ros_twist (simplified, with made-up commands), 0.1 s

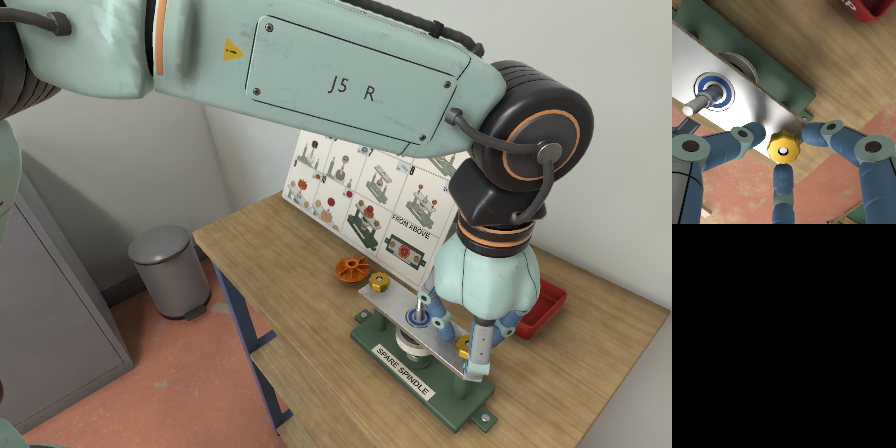R 441 -270 114, -1 1 -100, 14 -99 -1, 36, tips 0 -26 147, 22 13 146, -23 12 146. Base. Camera 183 -404 486, 47 65 -59, 77 -63 -9

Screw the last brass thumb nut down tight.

twist: {linear: {x: 0.000, y: 0.000, z: 0.000}, angular: {x: 0.03, y: -0.03, z: 2.21}}
gripper: {position: 0.036}
thumb: {thumb_x: 0.000, thumb_y: 0.000, thumb_z: 0.000}
index: {index_x: 0.000, index_y: 0.000, index_z: 0.000}
middle: {middle_x: 0.000, middle_y: 0.000, middle_z: 0.000}
cmd_vel: {linear: {x: 0.000, y: 0.000}, angular: {z: 0.00}}
